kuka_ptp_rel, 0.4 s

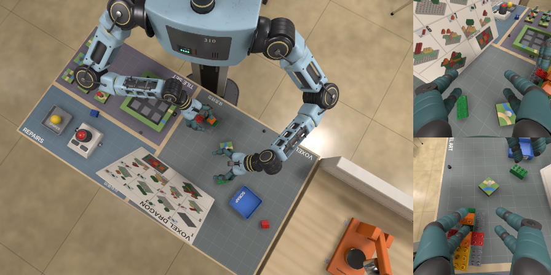R joints 47 38 -88 134 31 -62 119, 298 47 125, 23 56 -80, 93 -38 1, 46, tips 19 -31 131, 19 31 131, -19 31 131, -19 -31 131. L joints 21 54 -32 106 95 -60 35, 466 143 155, 17 -75 -64, -97 -23 1, 78, tips 19 45 131, 19 -48 132, -19 -46 131, -19 48 132. Torso joints 780. Base. Camera 510 110 1115, -15 -4 -99, -20 98 -1

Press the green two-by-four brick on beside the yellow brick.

R: PTP_REL {A1 11.14, A2 4.67, A3 1.84, A4 -7.75, A5 25.01, A6 -5.90, A7 -23.51}
R: GRIP(45.8)
L: PTP_REL {A1 -0.71, A2 -5.72, A3 -0.96, A4 -13.20, A5 -1.57, A6 4.73, A7 -5.84}
L: GRIP(61.7)
L: SET_thumb({thumb_x 0.0, thumb_y -2.6, thumb_z 0.1})
L: SET_index({index_x 0.0, index_y 4.2, index_z 0.1})
L: SET_middle({middle_x 0.0, middle_y 3.2, middle_z 0.1})
L: SET_ring({ring_x 0.0, ring_y -5.2, ring_z 0.1})
